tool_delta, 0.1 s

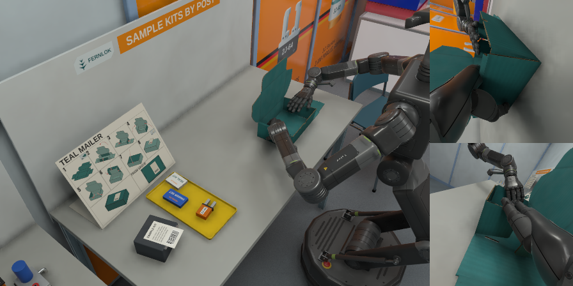R 419 1112 1458, -14 86 -49, -57 -48 -67, 29, tips 55 104 74, 27 143 97, 4 153 102, -17 144 98, -39 121 86. L 235 1098 1282, -39 81 43, -63 10 -77, 17, tips 13 -31 124, 21 -63 125, 4 -62 125, -12 -61 122, -28 -62 109. Base. Camera 1125, -1 66 75, 100 2 0

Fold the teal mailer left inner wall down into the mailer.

R501499503500501501499t499500500i500501499m500500500l500500500 L494502491500499501500t502501501i500498501m500503501r500505500l501505500 B500500500
